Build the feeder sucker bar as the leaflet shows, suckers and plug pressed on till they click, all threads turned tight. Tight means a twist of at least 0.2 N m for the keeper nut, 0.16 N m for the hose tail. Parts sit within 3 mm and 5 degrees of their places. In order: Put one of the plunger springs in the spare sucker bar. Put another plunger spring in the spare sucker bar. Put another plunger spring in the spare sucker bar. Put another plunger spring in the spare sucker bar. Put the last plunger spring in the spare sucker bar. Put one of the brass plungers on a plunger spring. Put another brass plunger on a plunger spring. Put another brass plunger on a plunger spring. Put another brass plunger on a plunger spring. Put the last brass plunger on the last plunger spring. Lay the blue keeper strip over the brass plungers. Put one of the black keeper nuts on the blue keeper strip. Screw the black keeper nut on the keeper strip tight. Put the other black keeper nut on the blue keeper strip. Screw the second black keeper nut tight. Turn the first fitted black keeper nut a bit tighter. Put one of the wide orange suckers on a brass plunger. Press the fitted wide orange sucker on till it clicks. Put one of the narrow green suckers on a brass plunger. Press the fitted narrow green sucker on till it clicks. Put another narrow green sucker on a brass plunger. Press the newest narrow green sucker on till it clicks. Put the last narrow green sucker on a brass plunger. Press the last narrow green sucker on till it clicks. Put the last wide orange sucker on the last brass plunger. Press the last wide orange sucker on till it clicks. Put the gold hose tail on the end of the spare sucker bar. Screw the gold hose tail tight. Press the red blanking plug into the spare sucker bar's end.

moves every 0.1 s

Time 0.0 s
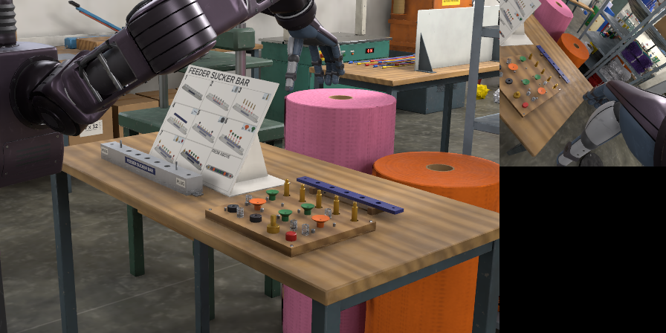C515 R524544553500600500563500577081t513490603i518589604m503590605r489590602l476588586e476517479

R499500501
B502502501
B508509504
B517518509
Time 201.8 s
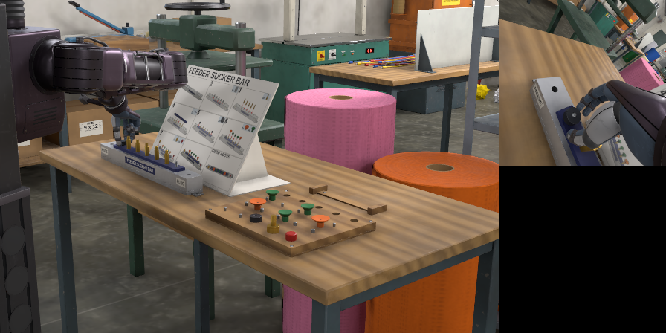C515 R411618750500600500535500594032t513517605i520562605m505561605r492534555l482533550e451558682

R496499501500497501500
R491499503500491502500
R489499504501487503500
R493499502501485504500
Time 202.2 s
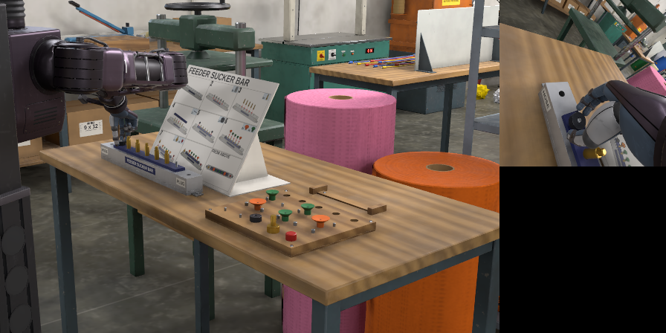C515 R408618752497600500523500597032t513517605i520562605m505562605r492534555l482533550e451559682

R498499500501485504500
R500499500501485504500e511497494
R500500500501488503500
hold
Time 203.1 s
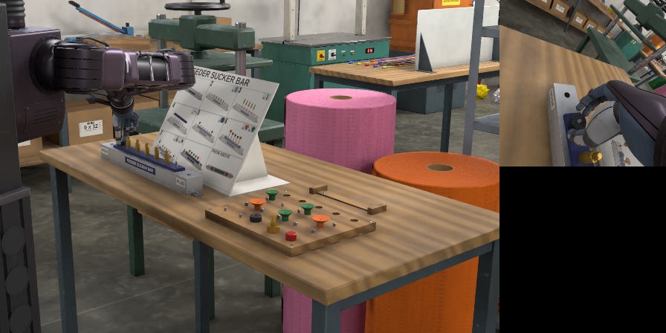C515 R408618751492600500505500600027t513519605i520559606m505559605r492534555l482533550e456558679

R499500499500499500500i500494500m500495500
Rt499504500i500494500m500495500
Rt499504500i500494500m500495500
Rt500506499i500497499m500497499
Rt502519494i499491497m500492496r500501498l500500498
Rt503531486i498485494m500486493r500500497
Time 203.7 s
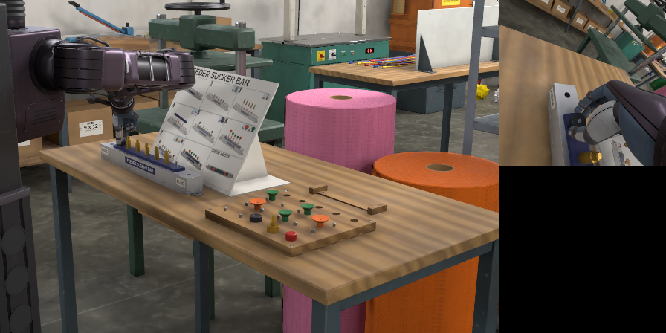C515 R408618752492600500504500600020t513522605i520555606m505556606r492534555l482533550e456558679

Rt504533484i497483493m499484492l501500498
Rt504533484i497482493m499482492r500500498l501500498
Rr500500498
Rr500500498l500500498
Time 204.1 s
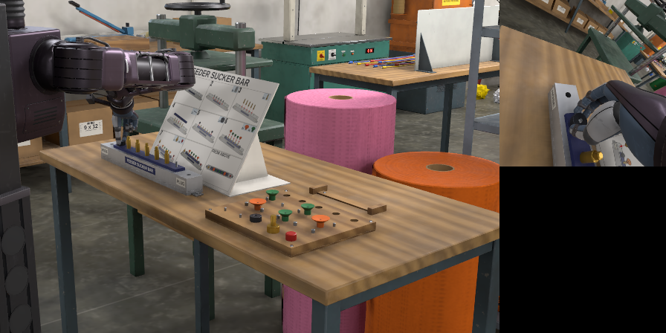C515 R408618751492600500504500600016t514525604i521552605m505556605r492534552l483533547e456558679

R500499500500501500500i496484494r500500498l500500498
R500499500500505500500t503529487i496486495m500483493r500500498
R500499500500509500500t504532484i496484494m499482492r500500498l500500498
R500499499500511500500r500501498
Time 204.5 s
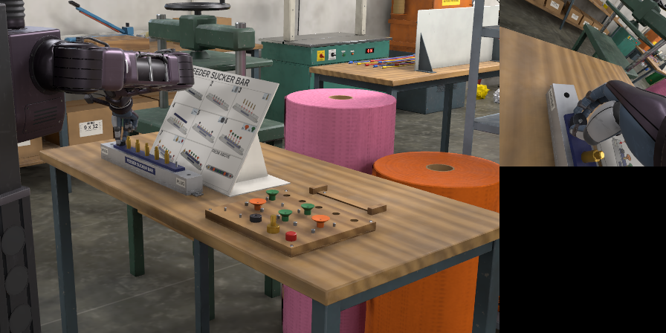C515 R408618751492600501511500599016t512525604i521552605m504556605r492534549l482533545e455559679

R501499499500512500500m499481491l500501498
R501500500500512500500
R501499500500512500500
R501499499500512499500r499501499l500501499
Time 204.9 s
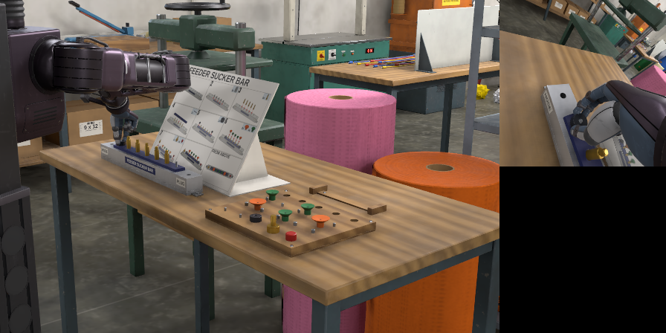C515 R408618751492600502526500596016t511525604i521551605m506556605r492535548l482534543e453560680

R501500499500512499500
R501499499500512500500
R502499499500511500500t509533484r500501499
R502500499500507500500
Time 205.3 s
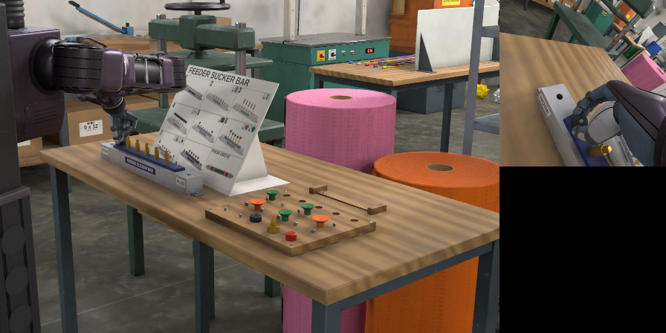C515 R408618752492600503540500592016t509525604i521550605m507557606r491536547l482535543e451561682

Rt511533484m497479490
hold
hold
R502499499500505499500t510533483i496484493m505483492e497497502
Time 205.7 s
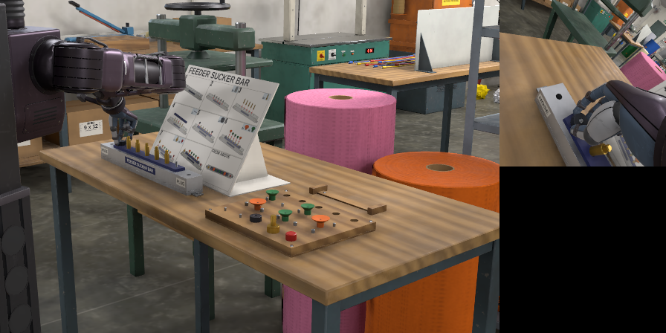C515 R408618752492600503541500591014t512525604i521551605m499553604r492536547l482535543e450561682

R501499499500510499500
R501499499500512500500e492494505
R501499499500512500500e490489507
R501499499500511500500e491485507
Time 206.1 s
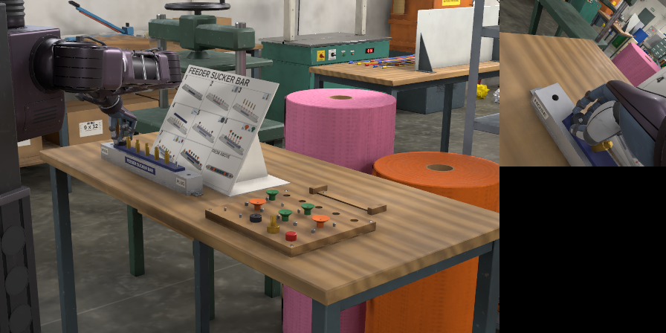C515 R408618751493600504554500584015t513526604i522551605m501554605r492536547l482535543e448558683

R501499499500511500500t507532484i495483492e490486507
R501499499500512500500
R501499499500512500500t508532484i494482492m503481491
R501499499500512500500
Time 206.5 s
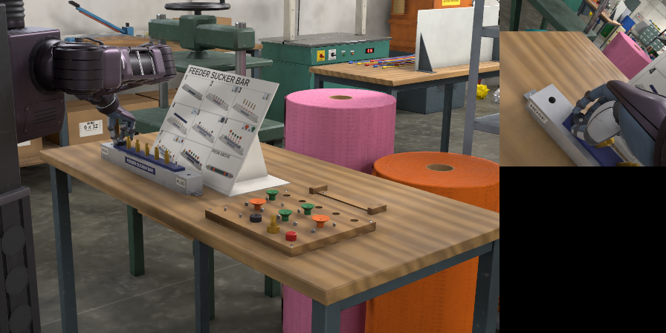C515 R408618752493600506565500576014t511526604i521551605m499554605r492536547l482535543e444555686

R501499499500511500500e493506502
Ri496483492m506481490
R503500497499504499500t504531484i497481491m506478488
Rt495516491i499485493m506484492
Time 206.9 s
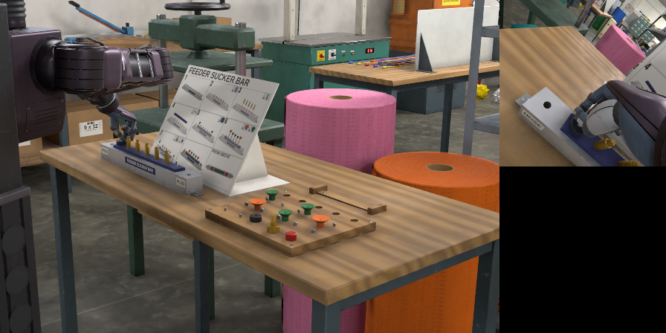C515 R410618753495600506572500569000t523548595i518549604m502547602r492536547l482535543e442557686

Rt495509496m504488495
Rt493509496i498484494m501488495
R493498497t493510495i496482493m498487494
R493493498
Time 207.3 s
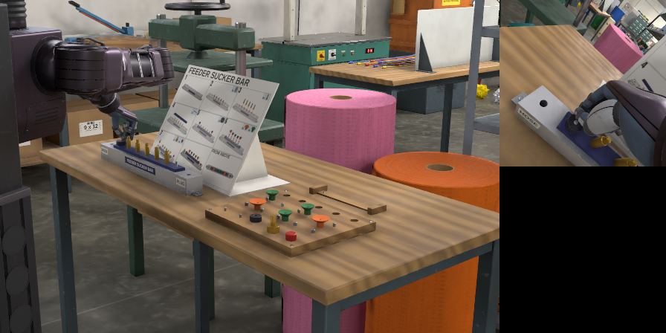C515 R410617752495600506572499569000t520548596i515551606m505548604r492536547l482535543e442557686

R493486498t496511493i499479491m498485492
R494486497500499501500t496504498i504484494m501490495r500500501l500500501
Rt493487505i504496498m501501498r500498505l501499504e501493500
Rt491473508i501509500m501522506r500497506l501497505
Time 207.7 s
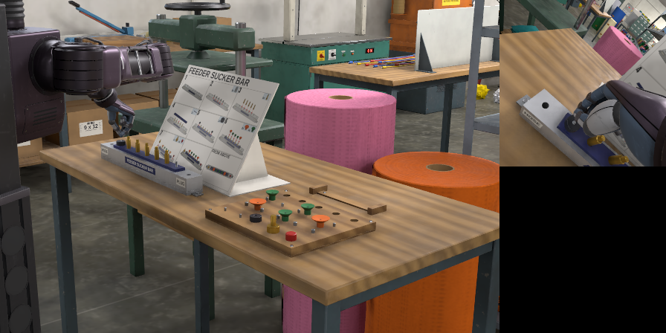C515 R408613751494600506572500570000t521545598i519550605m505539600r492535548l482535544e442554686

Rt492472507i501512500m501522506r500499506l501498505
Rt496479504r500500504
R499499499l500500503
Rm500502500r500500502l500500501
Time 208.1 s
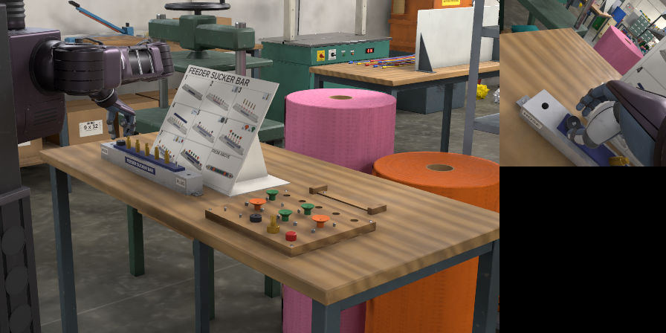C515 R409614752494600506572500570030t513518605i520561605m505561606r492534554l482533549e442554686

Rl500500501
hold
hold
R499499499500494500500e505494498
R499499499500486500500e509487497
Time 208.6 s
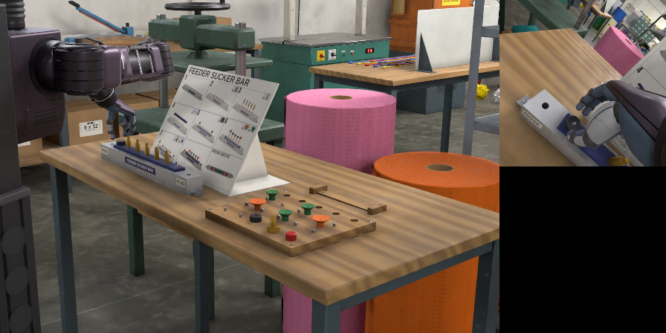C515 R408613752494600505570500571032t513517605i520562605m505562606r492534556l482532550e443553686

R500499499500481500500
R500500499500480500500
R500500500500480500500
R499499500500480500500
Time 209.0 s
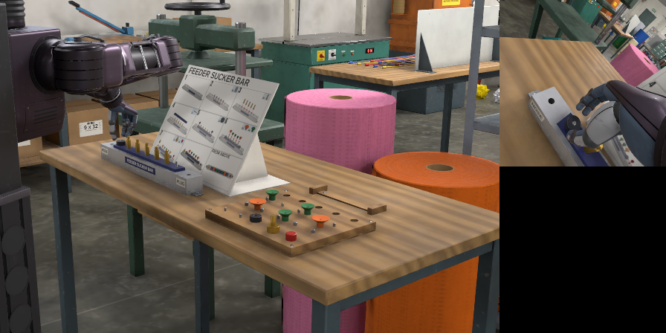C515 R409614751493600503548500588032t513517605i520562605m505562606r492534556l482532550e448550684

R499499500501481500500
R499499499501481500500
R499506499500480500500
R500513500500481500500
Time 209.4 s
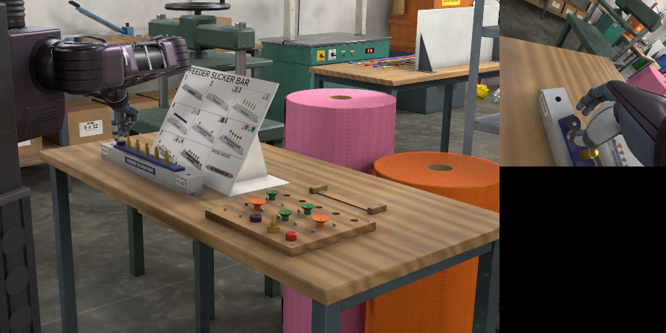C515 R408614751492600502523500597032t513517605i520562605m505562606r492534556l482532550e453551682

R500513500500487500500
R499507499
hold
R498499499500500500500
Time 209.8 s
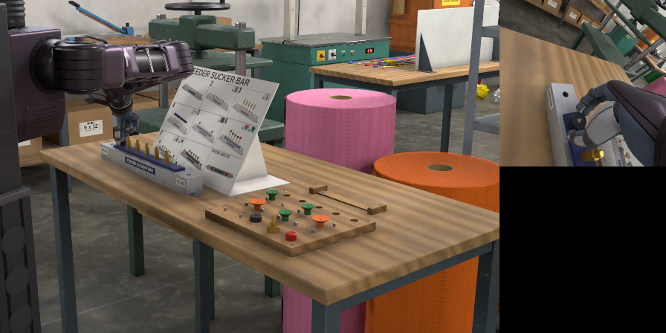C515 R409618751492600501511500599032t513517605i520562605m505562606r492534556l482532550e454553681

R499499500
hold
hold
hold
R499499500t500506500i500495500m500494500
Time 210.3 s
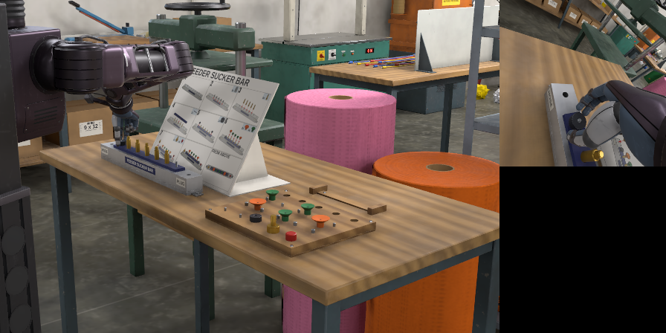C515 R409618751492600501511500599032t513517605i520562605m505561606r492534556l482532550e454553681

hold
Rt500506500i500494500m500494500
Rt500505500i500494500m500494500
Rt500500499i500494500m500499500
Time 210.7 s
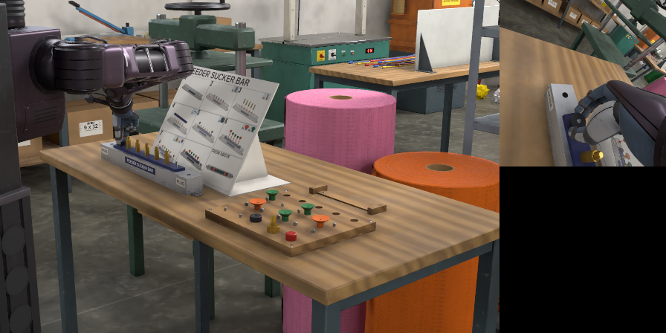C515 R409618752492600501511500599021t513522605i520555606m505556606r492534556l482532550e454553681

Ri500494500m500500499
Rt501514496i499494498m500492497r500500499l500500499
Rt502527491i498489495m499486494r500500497l500500498
Rt502527490i498489495l501500498
Rt502526491l501500498
Rt502525491i497488496m500487495r500500498l501501498
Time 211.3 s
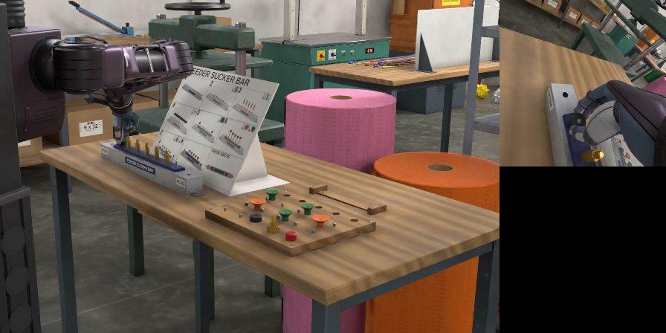C515 R409618752492600501511500599018t513524604i521553605m505555605r492534553l482532548e454553681

Rr500500498
Rr500500498l500500498
R499499500500504500500
R499499500500509500500t502526490i498487495m499486494r500500498l500500498
R499500499500511500500
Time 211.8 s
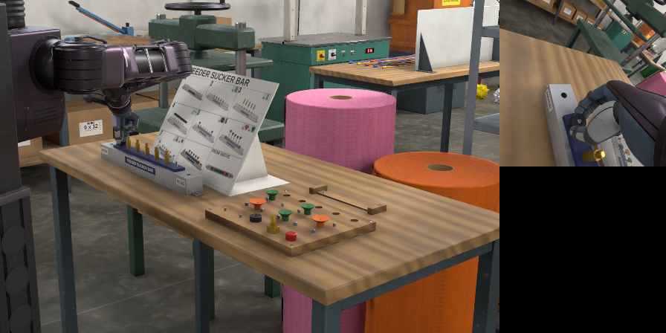C515 R408618752492600501519500598018t512524604i520553605m505555606r492534550l482533545e453553681

R499500499500511500500t504527489i498487495r500500498l500501498
R500499499500511500500t505529488i498486495m500484493r500501498
R500499499500512500500t506532485i498484494m500483492
R500500500500512500500t507533484i498483493m500482491l500501499
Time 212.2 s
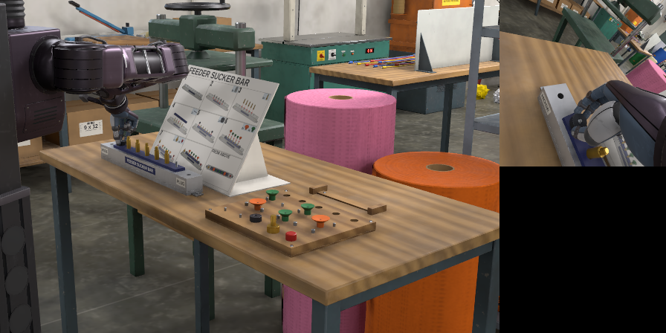C515 R408618752492600503534500594016t509524604i520552605m503555606r492535548l482534543e451554682

R500499500500511499500t508533484r500501499
R500499499500511499500t510533484
R500499500500511500500m502482491e494498503
hold
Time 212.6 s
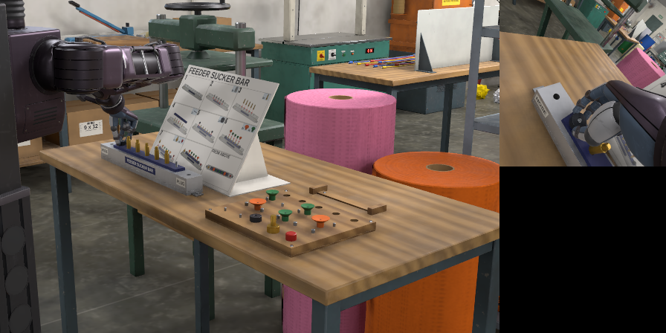C515 R408618751493600503546500589015t508525604i522551605m503555605r492535547l482535543e449555684

R500499500500503500500
hold
Rt512533484r499501500
hold
R499499500500503500500
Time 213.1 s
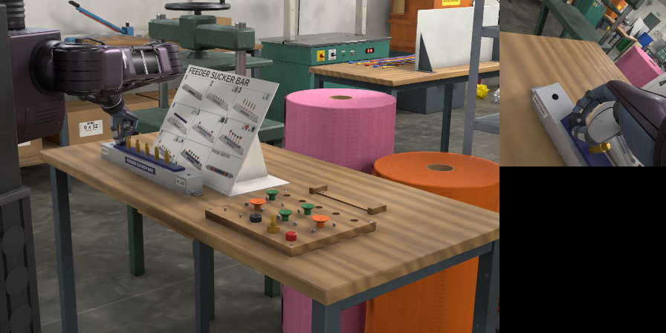C515 R409618751493600503548500588016t509524604i523551605m507555605r491536547l482535543e448554684

R499499500500507500500t512534483i494483493
R499499500500510500500
R499500500501511500500t514534483e491498504
R499500499501512500500
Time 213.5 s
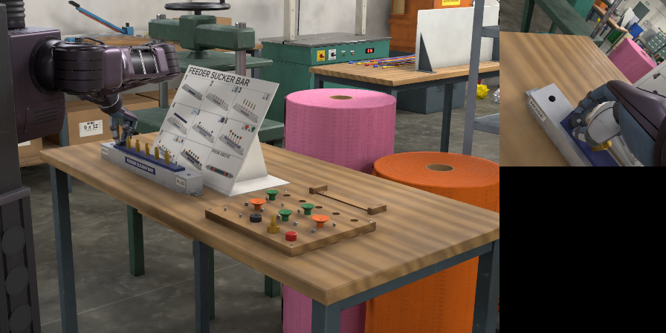C515 R409618752493600505559500581017t508524604i519553605m507554605r491536547l482535543e446554685

R498499499500512500500
R497500500500512500500e491508503
R497500500500511500500t516535483m497483492
R497500500500511500500
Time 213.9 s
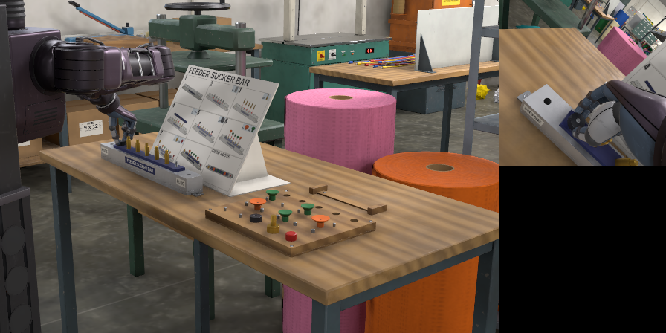C515 R409617751494600506571500571016t507524604i519554606m505553605r491536547l482535543e443556686

R497500500500512500500t518535482e487497505
R497500501500510500500
Ri497480491m501486493
hold
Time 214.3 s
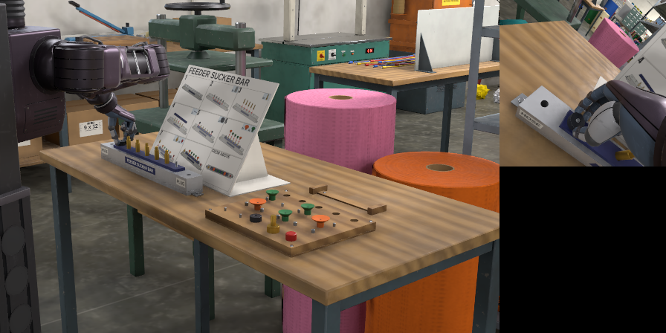C515 R409618751495600506578500563015t508524604i517554606m503551604r491536547l482535543e439555687

hold
R496499502t517535482i501480492m501489495
hold
hold
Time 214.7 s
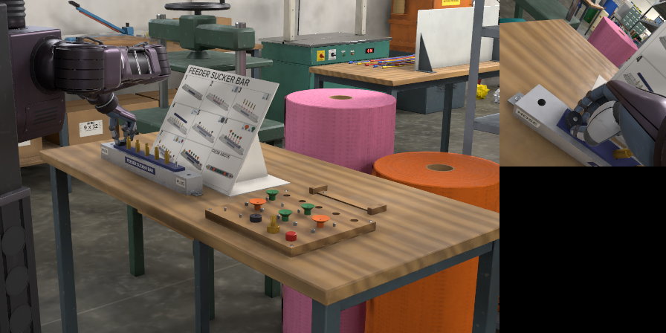C515 R410617750495600506578500563014t512524604i522554606m505548604r491536547l482535543e440555687

R498500501500500500500i496479490
hold
R497500503i495477490m500494497
hold
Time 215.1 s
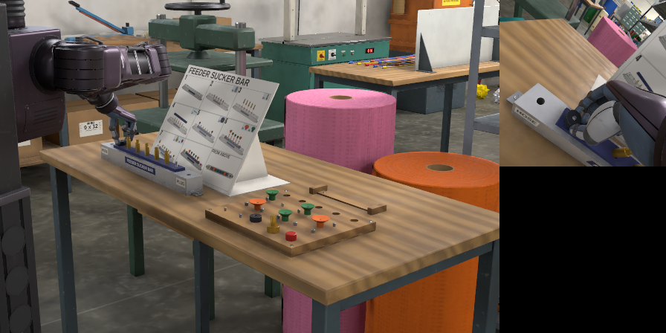C515 R410618750496600506578500563013t513525604i518554605m505546603r491536547l482535543e440555687

Rt512530486i498480492m500496498
Rt505513496i501491497m500499499
Rt499499500i502501500m500503501
Rt499497500i501503500m500506502
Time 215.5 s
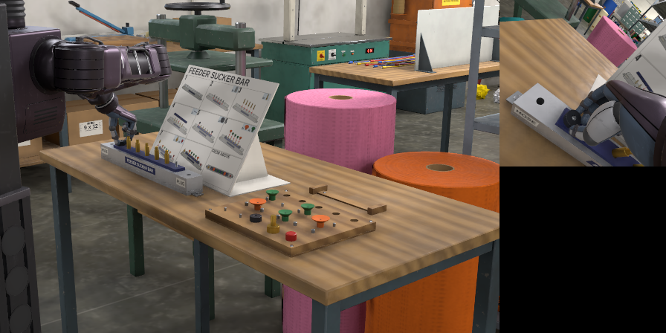C515 R410618750496600506578500562014t513523604i518556605m505544601r491536547l482535543e440555687

Rt500496500i502505500m500508502
Rt501492500i502509500m500517503r500498502l500500502
Ri501506500m501520504r500498503l500499502
Ri500502500m501518502r500498506l501498505
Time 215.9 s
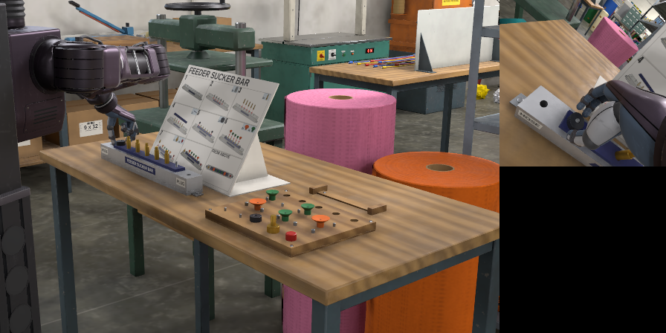C515 R409618751495600506578500563034t513516604i520563605m505561605r491534549l482534544e440555687

R499499499t499500500m501505501l500499503
R498490499m500498500e499487501
R497478499m500496500r500501503l500500503e499476502
R505471488500499500500r500500502l501499502
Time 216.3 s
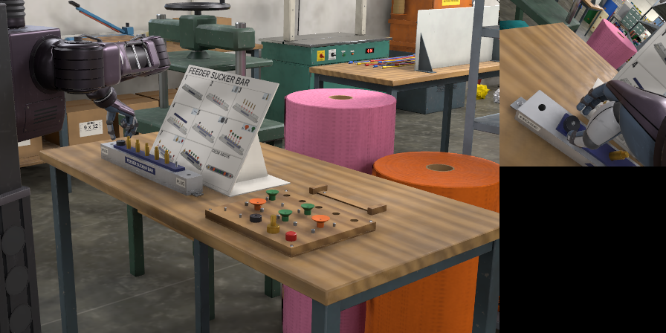C515 R409612751495600506578500563033t512516604i519562605m505562605r491534554l482533548e439551688

R517473473500498500500l501499502e526458489
R528481460500497500500e533451482
R532491453499497499500l500500501e531452478
R534499450498497499500e532466475
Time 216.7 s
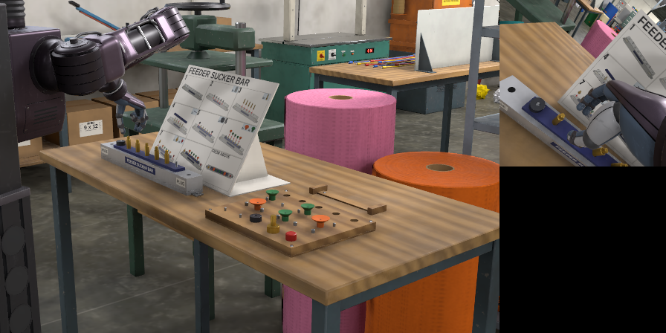C515 R420606735496600506575499566033t512516604i519562605m506562605r491534555l482532550e451534681

R535502451498497499500e532474473
R536504453499497500500e531478471
R538504454499496500500e533483467
R539504455499496499500e538494462
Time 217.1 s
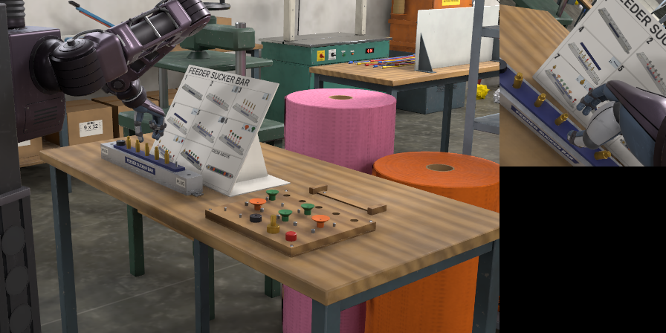C515 R435608717496600505572500570033t512516604i519562605m506562605r491534555l482532550e464524670

R539503457498496499500e540502457
R540503458498496499500e539503452
R541503459499496499500e538506445
R542503459499496499500e538516435
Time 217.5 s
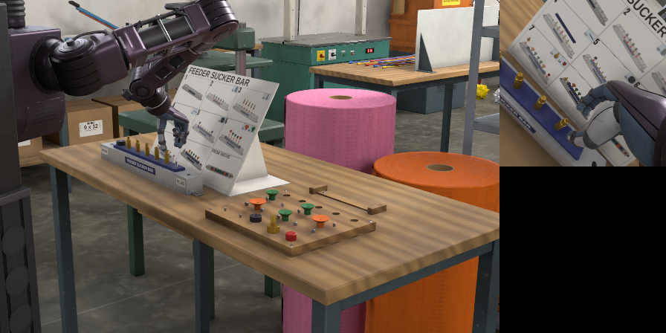C515 R452609700496600504568500574033t512516604i519562605m506562605r491534555l482532550e480526650

R541503460499496499500e536527424
R541504459499495499500e528534416
R540504458499495499500e518537410
R538503457499496499500e506536410
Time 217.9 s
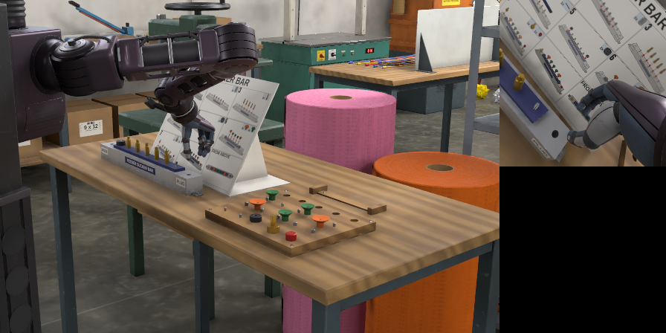C515 R469610684497600502562500578033t512516604i519562605m506562605r491534555l482532550e492538618

R536503455499496499500e494532413
R535503453499496498500e482527416
R534503451499496498500e474524421
R531503450499496499500e468520429
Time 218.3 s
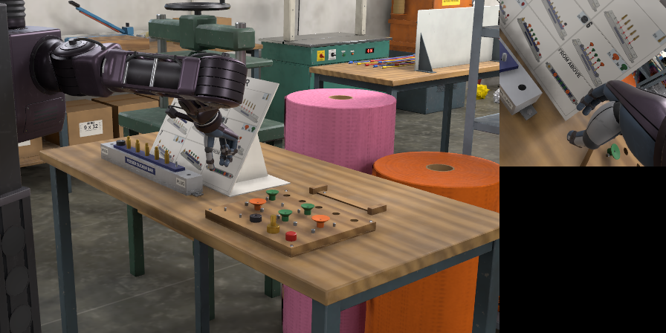C515 R481611667499600501559500581033t512516604i519562605m506562605r491534555l482532550e486549584

R528503449499496499500
R525503448499497499500
R523503448499497499500
R521504446499497499500
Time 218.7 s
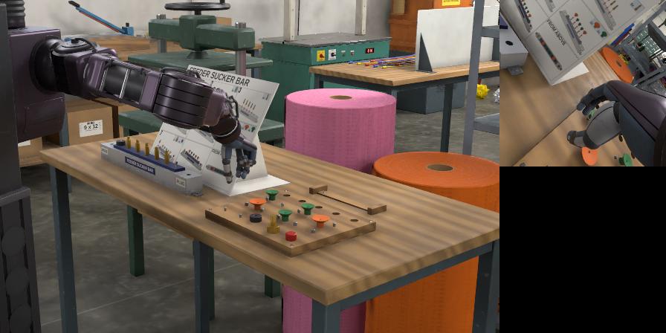C515 R493613643499600500554500584033t512516604i519562605m506562605r491534555l482532550e471554561

R521504445499497499500
R520507447e467491473
R519509449e472490479
R515513459e481494487
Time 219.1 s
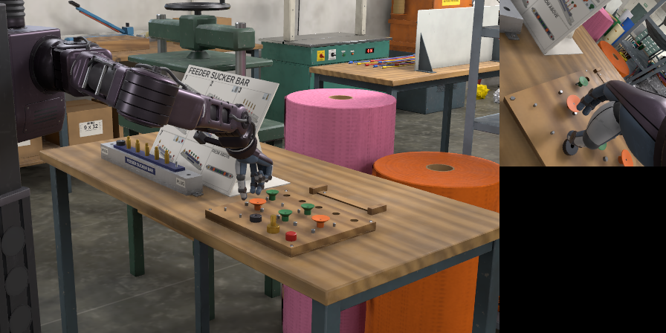C515 R501616622500600500553500585033t512516604i519562605m506562605r491534555l482532550e457550549

R510516472e491496494
R505513487
hold
hold
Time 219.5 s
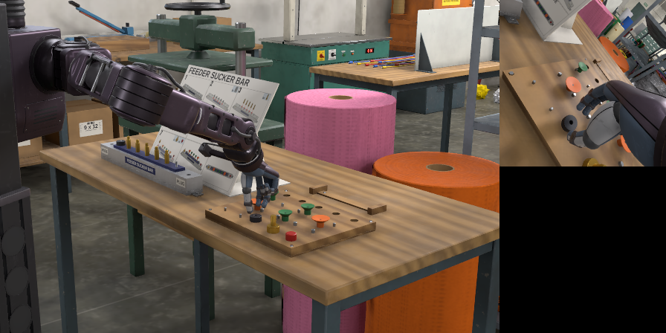C515 R503620616500600500553500585033t512516604i519562605m506562605r491534555l482532550e455549548

hold
hold
hold
R500500503
hold
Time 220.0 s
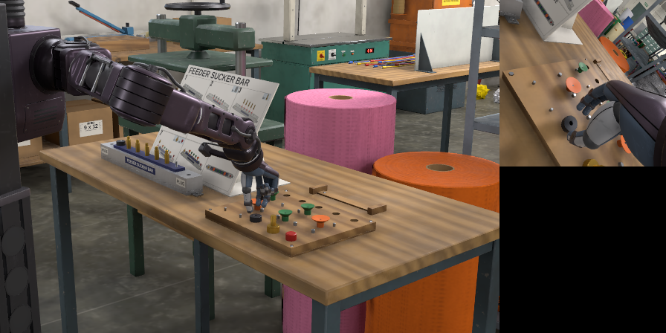C515 R503620617500600500552500585033t512516604i519562605m506562605r491534555l482532550e455549548

R499500503
hold
hold
hold
R500504501
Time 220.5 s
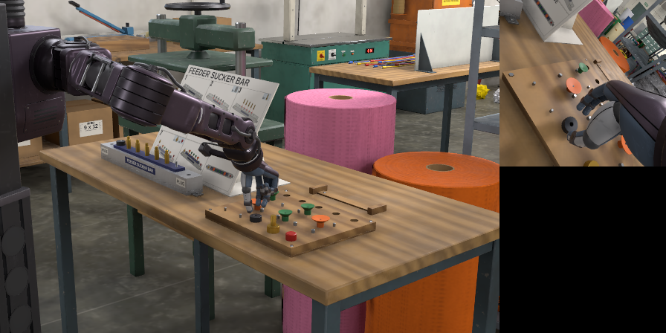C515 R503620617500600500553500585033t512516604i519562605m506562605r491534555l482532550e455549548

R499508502
R499511502
R499511501
R500510501
